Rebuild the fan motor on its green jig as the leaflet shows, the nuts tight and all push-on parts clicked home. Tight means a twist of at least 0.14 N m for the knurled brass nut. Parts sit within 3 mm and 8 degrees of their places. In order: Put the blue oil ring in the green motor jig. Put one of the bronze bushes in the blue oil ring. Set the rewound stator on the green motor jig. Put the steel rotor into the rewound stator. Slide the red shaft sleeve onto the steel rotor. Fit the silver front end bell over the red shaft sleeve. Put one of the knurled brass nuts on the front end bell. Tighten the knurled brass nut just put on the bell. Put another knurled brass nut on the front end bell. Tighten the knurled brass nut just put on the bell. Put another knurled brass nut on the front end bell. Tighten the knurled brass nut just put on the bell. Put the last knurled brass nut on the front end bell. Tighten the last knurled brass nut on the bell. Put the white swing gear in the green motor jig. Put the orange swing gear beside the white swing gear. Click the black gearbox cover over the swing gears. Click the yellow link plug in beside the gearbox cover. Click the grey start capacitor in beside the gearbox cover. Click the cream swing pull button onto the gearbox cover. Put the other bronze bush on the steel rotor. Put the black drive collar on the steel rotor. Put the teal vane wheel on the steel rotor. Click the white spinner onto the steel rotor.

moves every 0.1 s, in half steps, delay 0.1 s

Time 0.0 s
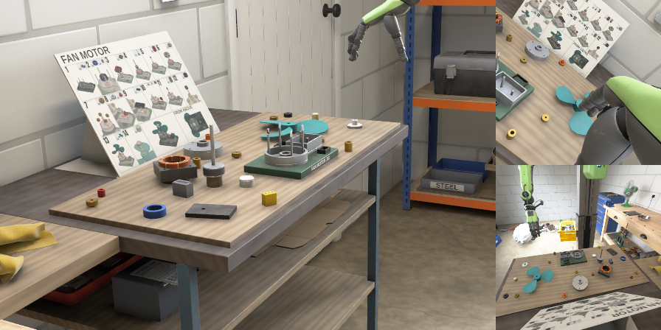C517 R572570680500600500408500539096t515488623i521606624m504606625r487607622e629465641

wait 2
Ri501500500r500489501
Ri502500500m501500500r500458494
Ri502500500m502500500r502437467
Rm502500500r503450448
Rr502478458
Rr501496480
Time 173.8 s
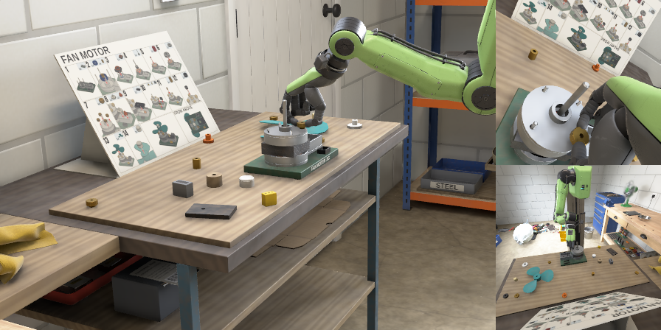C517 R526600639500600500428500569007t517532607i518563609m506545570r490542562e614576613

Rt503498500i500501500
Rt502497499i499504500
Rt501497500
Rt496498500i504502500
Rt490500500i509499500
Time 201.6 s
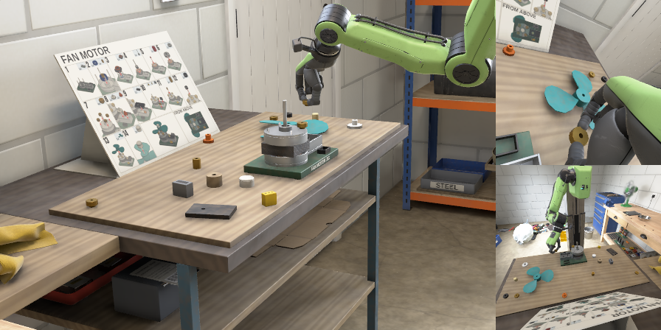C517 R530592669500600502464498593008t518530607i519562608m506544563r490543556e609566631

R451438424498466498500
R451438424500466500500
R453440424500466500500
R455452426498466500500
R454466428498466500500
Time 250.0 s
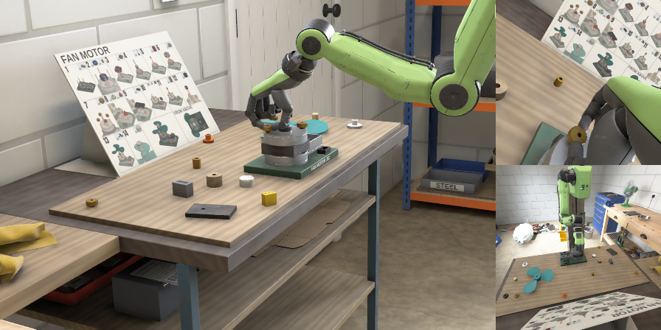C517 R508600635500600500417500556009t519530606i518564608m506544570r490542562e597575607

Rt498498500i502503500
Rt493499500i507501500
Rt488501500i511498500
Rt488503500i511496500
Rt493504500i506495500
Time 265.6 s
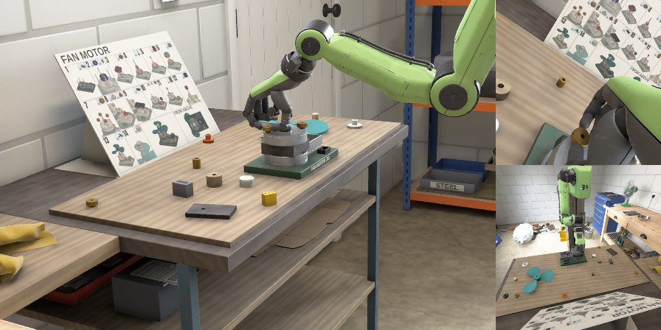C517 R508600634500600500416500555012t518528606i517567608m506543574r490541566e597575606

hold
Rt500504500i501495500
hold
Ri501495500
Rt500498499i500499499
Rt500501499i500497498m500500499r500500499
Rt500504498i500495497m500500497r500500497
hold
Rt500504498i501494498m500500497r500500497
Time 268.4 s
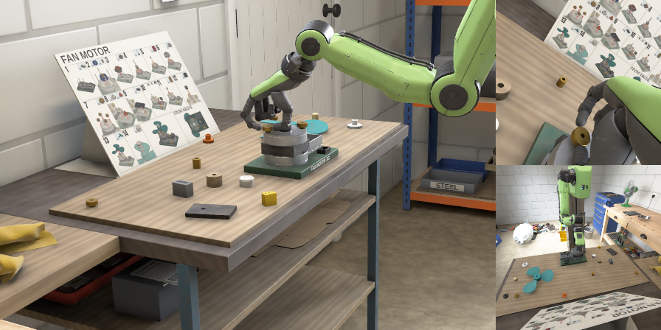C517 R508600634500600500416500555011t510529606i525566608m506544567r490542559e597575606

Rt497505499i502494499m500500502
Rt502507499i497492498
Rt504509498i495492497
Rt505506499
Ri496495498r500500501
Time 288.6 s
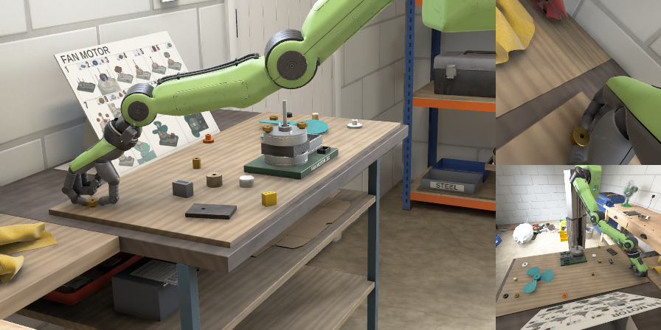C517 R423622588500600500401500514011t517527606i518563608m506543574r490540566e518555586

Rt501504500i501495500
Rt500500499i500498499
R500500500t500502498i501497497m500500498r500500499
Rt500505497i501495496m500500497r500500497
Rt500505498m500500497
Ri501494498m500500497r500500497
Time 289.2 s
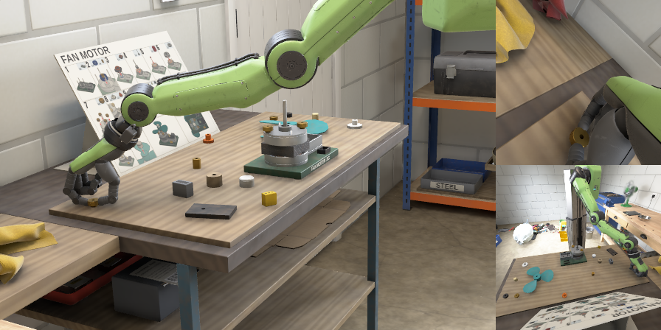C517 R423622588500600500401500514008t518530606i518561608m506543572r490540564e518555586

Rt500503499m500500497r500500497
Rm500500497
Rm500500497r500500497
hold
R500484500m500500497r500501497
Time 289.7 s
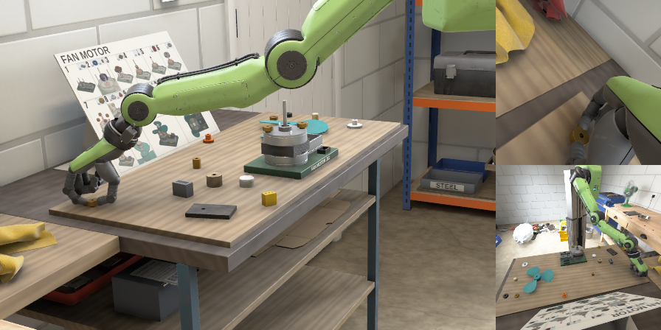C517 R423622588500600500401500514007t518531606i518562608m507544567r490540560e518555586

R500458500
R507434497500502500500m500500497r500501498
R519422493
R541428486500500500500
R558440479500498500500m500501499r500501499
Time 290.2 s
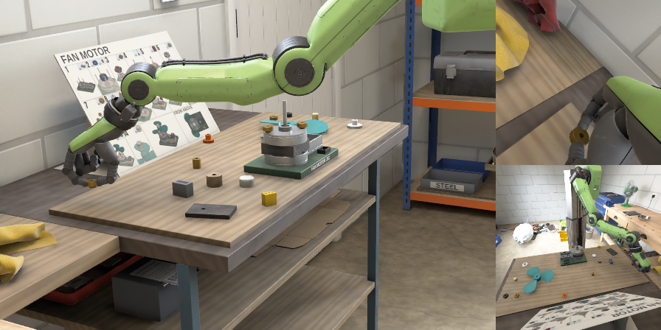C517 R425608587499600500401499515007t518531606i518562608m507544564r490542557e525561587

R573450473500494498500
R584452468500492498500
R590454465500492498500
R592454466500490500500
R593454464500490498500
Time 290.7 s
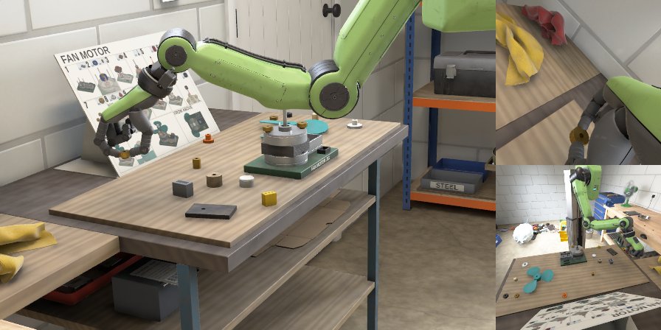C517 R443596581499600501401499510007t518531606i518562608m507545563r490543556e538570587

R593452464500488498500
R593452464500486498500
R591454463500486498500
R584458466498486498500
R573462471498486498500
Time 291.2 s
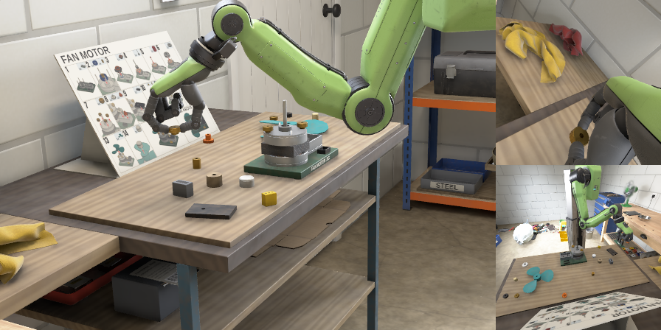C517 R470582571498600501400498498007t518531606i518562608m507545563r490543556e553577581

R560470477500488498500
R545476481500490498500
R530484486500494498500
R513494492500496498500
hold
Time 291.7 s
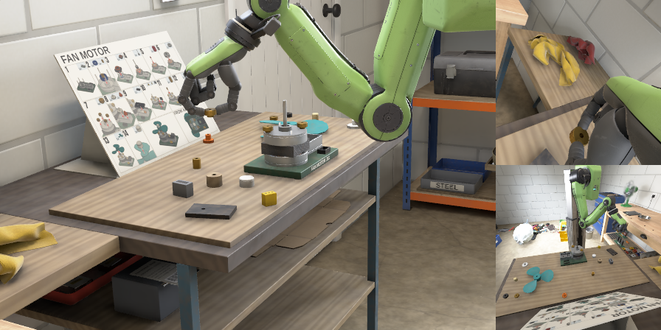C517 R482575567499600500401499490007t518531606i518562608m507545563r490543556e557579577

hold
hold
B500500502
B500500509
B500500520
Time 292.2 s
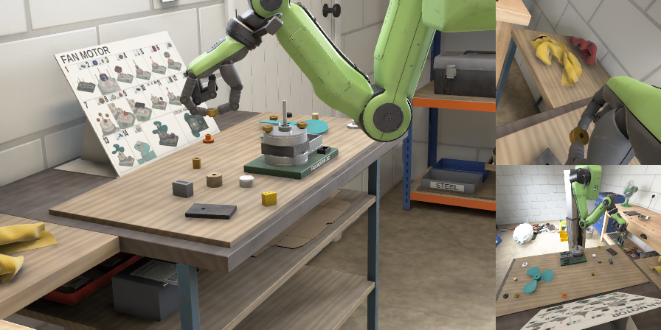C517 R483575566500600500401500489007t518531606i518562608m507545563r490543556e557579577

B500500532
B500500541
B500500550
R500498498500500500500 B500500559
B500500566
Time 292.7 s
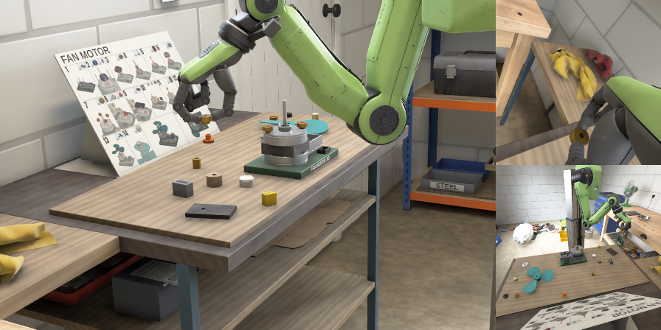C517 R480575552500600500403500477007t518531606i518562608m507545563r490543556e553579571

B500500572
R500500498 B500500577
B500500580
B500500581
B500500582
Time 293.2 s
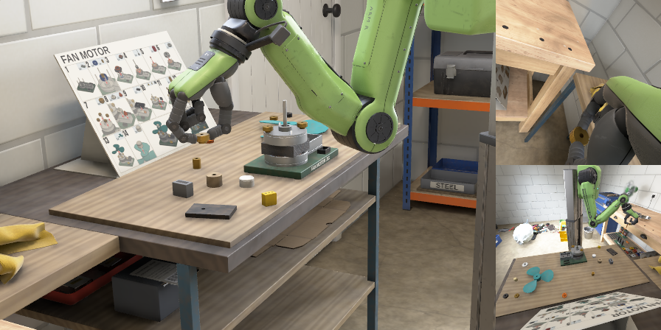C517 R481575519500600500412500452007t518531606i518562608m507545563r490543556e546578557

B501500581
B501500578
B500500575
B500500570
B500500562
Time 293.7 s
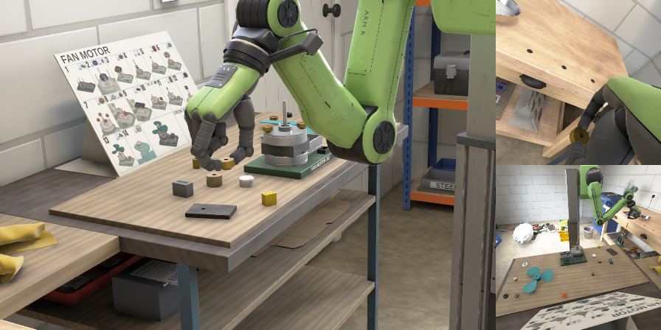C517 R492575485500600500430500429007t518531606i518562608m507545563r490543556e543578540

B500500554
B500500546
B500500537
R500500500 B500500526
R500500502 B500500516
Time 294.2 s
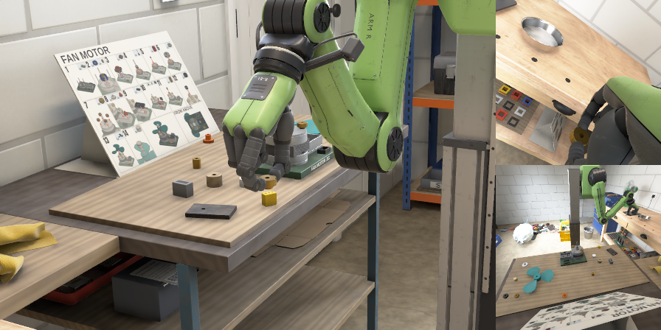C517 R505575465500600500446500416007t518531606i518562608m507545563r490543556e544578528

B499500507
B493500505
B483500509
Ri501492496 B471499516
B461499522
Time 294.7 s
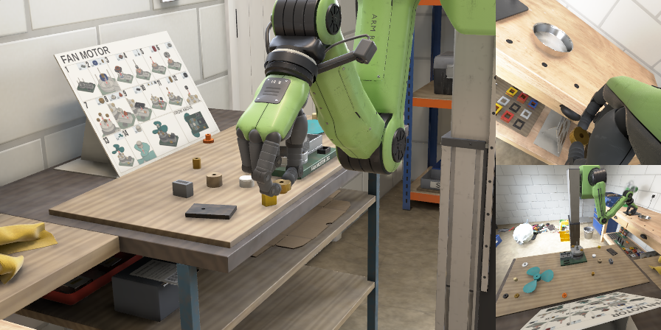C517 R510576464500600500449500414007t518531606i518562608m507545563r490543556e548579532

B452499526
B444499530
B438498536
B434498539
B432497540
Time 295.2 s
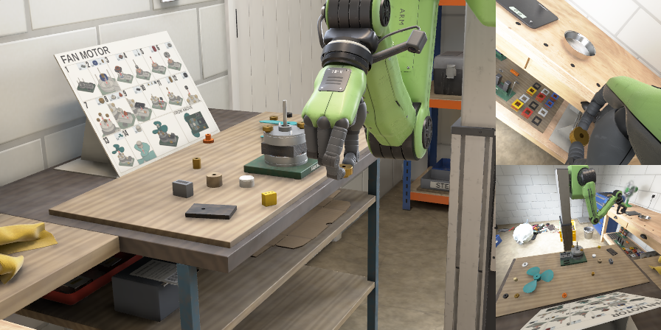C517 R531575478500600500458500409007t518531606i518562608m507545563r490543556e561579547

B431497540
R500500500 B433498538
B437498534
B442498534
B450498530
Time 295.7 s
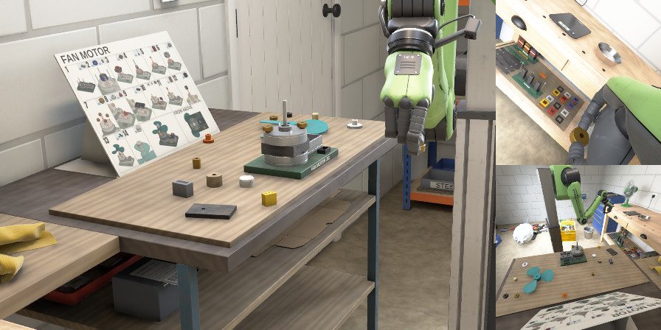C517 R560575502500600499472499404007t518531606i518562608m507545563r490543556e580579576

B458499524
B468499517
B479499512
B490500505
R499502496 B498500498
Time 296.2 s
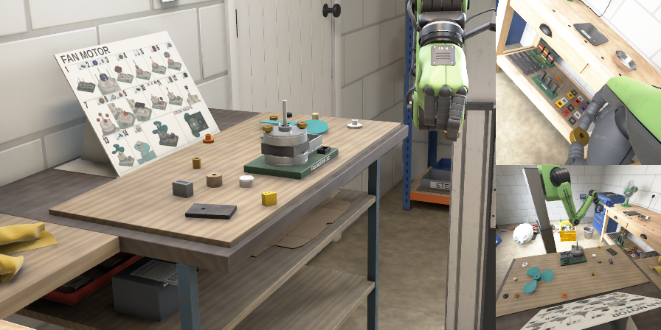C517 R572575514500600499479499402007t518531606i518562608m507545563r490543556e585579588

B501500491
Rt499502499 B501500484
B500500475
B500500466
B500500458
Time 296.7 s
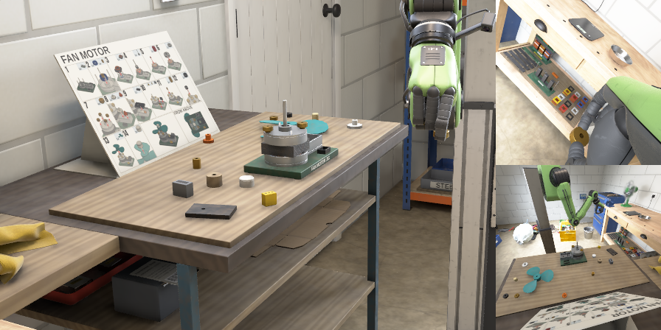C517 R567575517500600500475500403008t518530607i518562608m507545563r490543556e584579590

R498500500500502500500 B500500452
B500500445
B500500438
B500500432
B500500428
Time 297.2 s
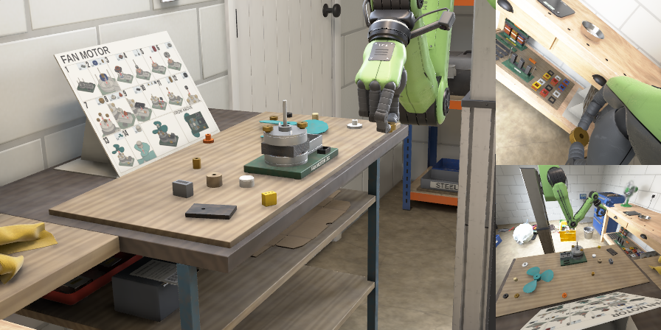C517 R549575531500600500457500410008t518530607i518562608m507545563r490543556e579579600

R500500500 B500500424
B500500420
B500500417
B499500416
B499500414
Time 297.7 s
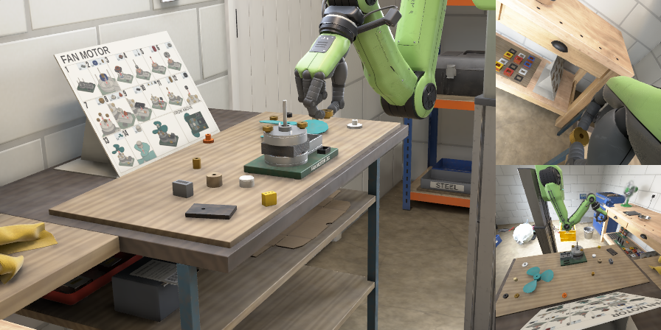C517 R526575562500600500431500428008t518530607i518562608m507545563r490543556e577579620

B500499414
B500500414
R500500500 B500500416
B500500418
B500500422
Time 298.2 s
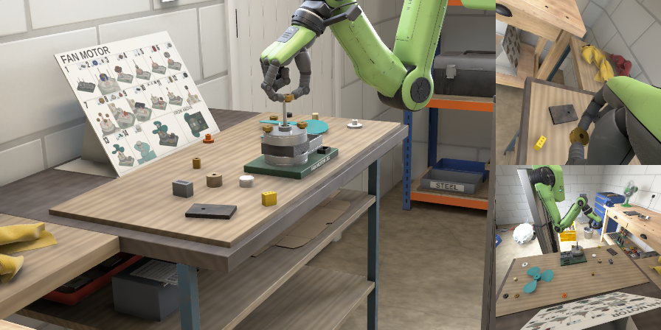C517 R515575595500600500413500450008t518530607i518562608m507545563r490543556e579579634

B500500425
B500499430
B500499435
B500499441
B500499448
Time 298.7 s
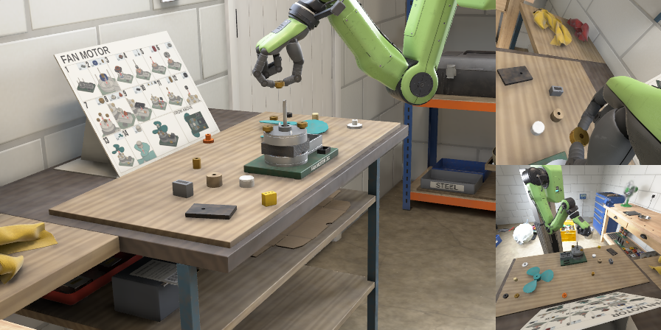C517 R514575630500600500403500477008t518530607i518562608m507545563r490543556e587579651

B499499454
B499499462
B500499469
R498500498 B500499477
B500499486
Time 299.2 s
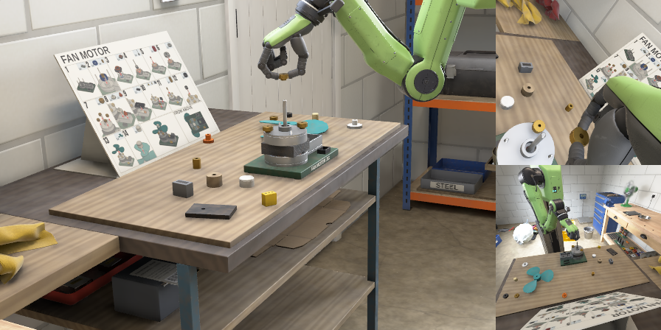C517 R517575648499600500400499492008t518530607i518562608m507545563r490543556e592579657

B500499494
R500498498
hold
hold
hold
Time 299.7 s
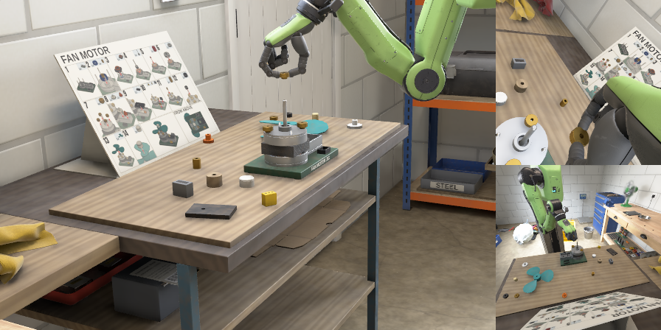C517 R517575649500600500400500493008t518530607i518562608m507545563r490543556e592579657

R489522492500496500500 B500500500
R478546484500494500500
R482566485
R491574491500498500500
R498570498
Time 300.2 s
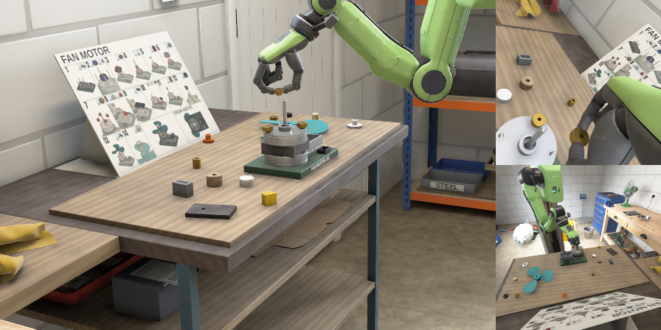C517 R514586647500600500400500490008t518530607i518562608m507545563r490543556e595579655

R500556500
R500540500
R500526498
R500514500
hold
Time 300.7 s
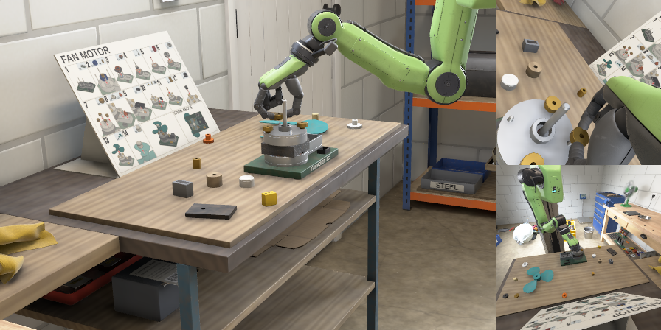C517 R514597647500600500400500490008t518530607i518562608m507545563r490543556e603581655

hold
hold
R500502498
R500504498
R500506498
R500504500
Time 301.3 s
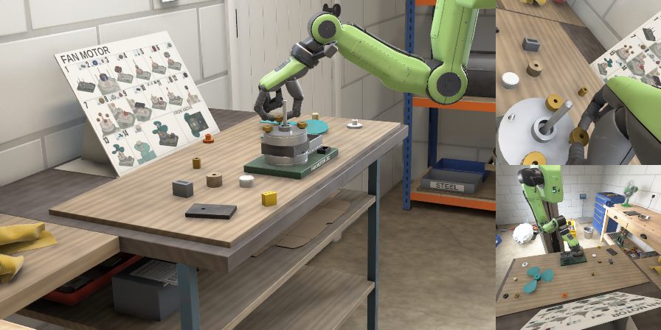C517 R514598647500600500400500490008t518530607i518562608m507545563r490543556e603581655

R500506500
R500508500
hold
hold
hold
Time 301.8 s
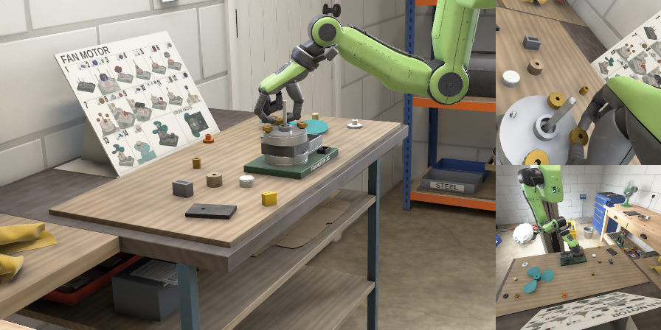C517 R514600647500600500400500490008t518530607i518562608m507545563r490543556e604581655

Rt500502499i500499499m500500501r500500501
Rt500498500i500504500m500500502r500499502
Rt499497500i501505500m500500503r500499503
Rt495498500i505503500m500500503
Rt490501500i509499500r500500502
Rt489503500i511496500m500500502
Rt492504500i507495500r500500501
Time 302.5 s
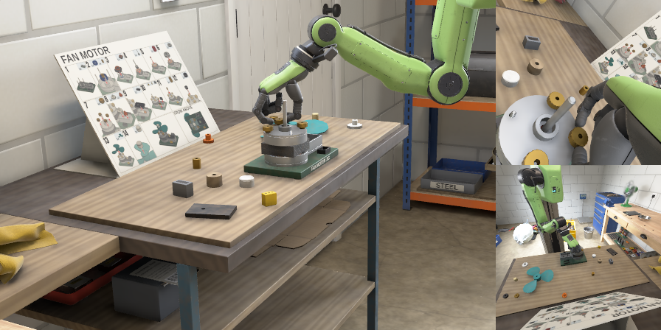C517 R514600647500600500400500490010t508529607i527564608m507544567r490542559e604581655

Rt498505500i502495500m500500502r500500501
Rt502506499i497493499
Rt505507499i496493498r500500501
Rt505505499i496495498
Rt505503499
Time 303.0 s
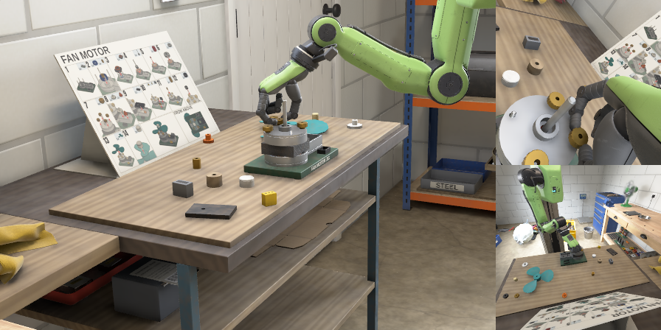C517 R514600647500600500400500490002t507534608i528558608m506544569r490542561e604581655

Rt506503498i496496498r500500501
Rt506503498i495497498m500500501
Rt507503498
Rt508503498i495497498
Rt508503497i495496497
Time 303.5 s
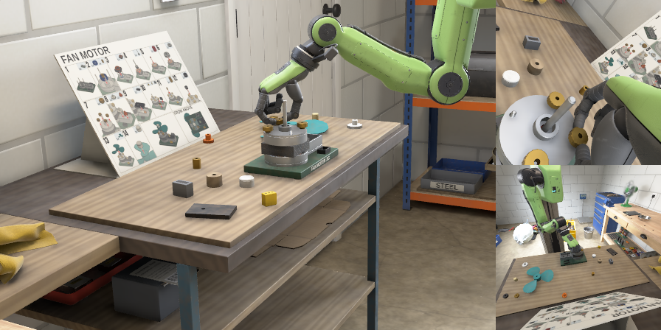C517 R514600647500600500400500490005t511532608i523561609m506544570r490542562e604581655

Rt508503497
hold
Rt504498500i499500500
Rt503497500i499503500
Rt502497499i499504499
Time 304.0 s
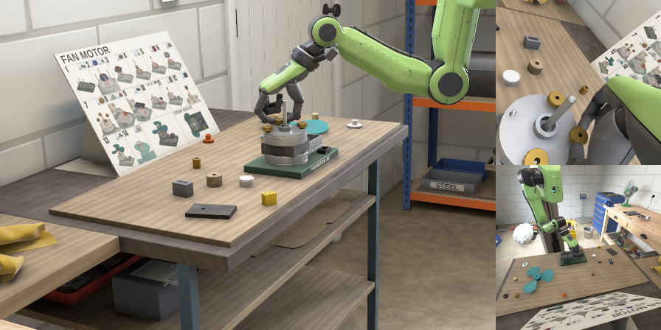C517 R514600647500600500400500490009t517530608i518563609m506544570r490542562e604581655

Rt498498499i502503499
Rt492500500i508500500
Rt488502500i512497500
Rt488503500i510495500
Rt494504500i504495500
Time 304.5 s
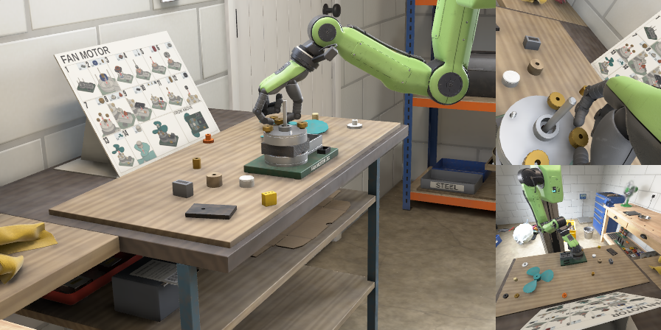C517 R514600647500600500400500490010t507529607i529563608m506544570r490542562e604581655

Rt501506499i499493499
Rt505508499i496492499
Rt505506499i496494498
Rt504504499
Rt505503499i496497498
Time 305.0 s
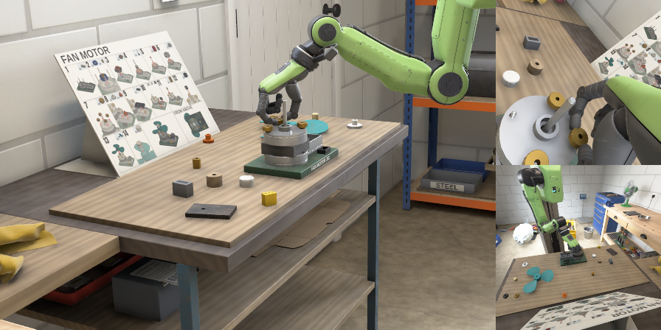C517 R514600647500600500400500490002t507534608i528558608m506544570r490542562e604581655

Rt506503498i495497497
Rt507503498i495497498
Rt508503498i495497498
Rt508503498i495496498
Rt507503497i495495497
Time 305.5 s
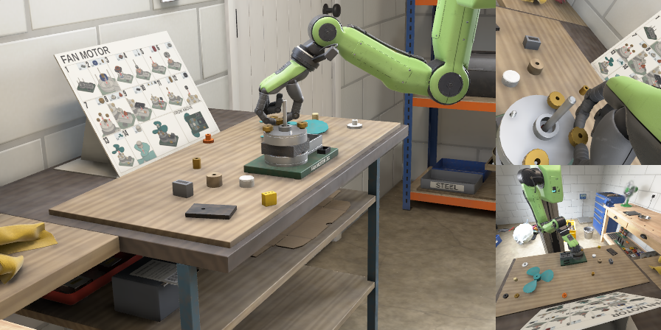C517 R514600647500600500400500490006t514532608i521562609m506544570r490542562e604581655

Rt506504497
Rt503499499i499499499
Rt502498499i500502499
Rt502497499i500504499
Rt500498500i501503500
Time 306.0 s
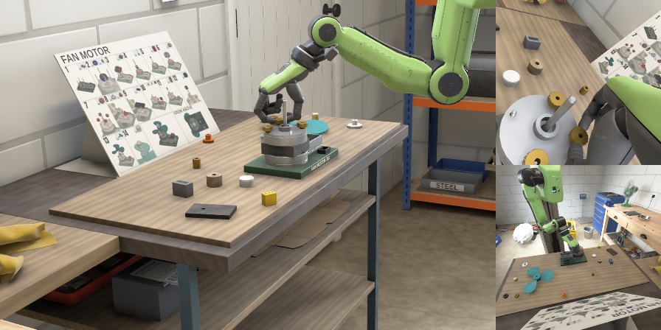C517 R514600647500600500400500490011t519528607i518564608m506544570r490542562e604581655

R500500500t494499500i506502500
Rt488501500i510498500
Rt487503500i511496500
Rt492504500i506495500
Rt498505499i501494499
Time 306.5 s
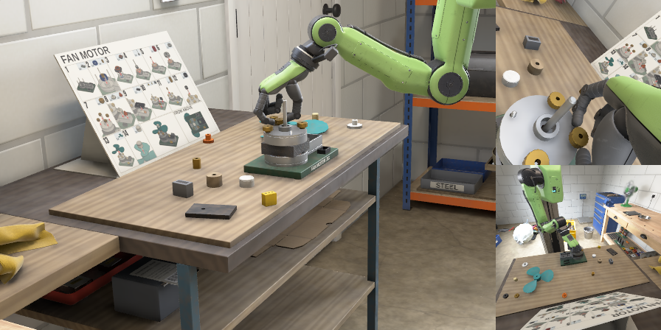C517 R514600647500600500400500490008t506530607i530562608m506544570r490542562e604581655

Rt503507499i497493499
Rt505507498i496493498
Rt505504499
Rt505503499i496496498
Rt505503499i495496498
Rt507503499i495497498
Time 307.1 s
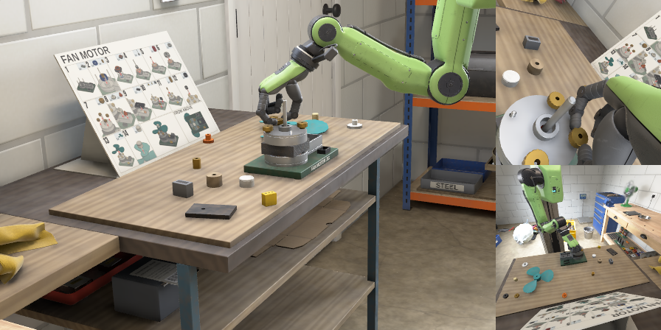C517 R514600647500600500400500490003t508533607i527559608m506544570r490542562e604581655

Rt508503498i495497498
Rt508503498i495496498
Rt508503497i495495497
Rt507503497
hold
